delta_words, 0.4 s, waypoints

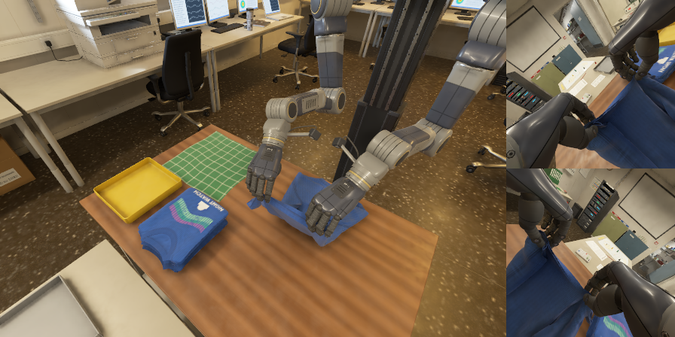R 42 518 452, -7 98 -20, -33 -21 -92, 0, tips 16 42 123, 21 59 125, 4 56 124, -12 53 121, -27 55 109. L 160 515 360, -18 98 -11, 83 21 51, 1, tips 16 -42 122, 21 -58 125, 4 -58 124, -12 -53 122, -28 -56 109. Base. Camera 1514, 1 68 73, 100 -1 0

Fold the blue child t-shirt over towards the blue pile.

R left 2 down 1 near 2 tipaway 0 close 1t500508497i499492497m500499499r500500500l500499500 L left 1 down 1 near 2 tipaway 0 close 1t500493498i500507498m499502499r500500500l500500500 B499500500
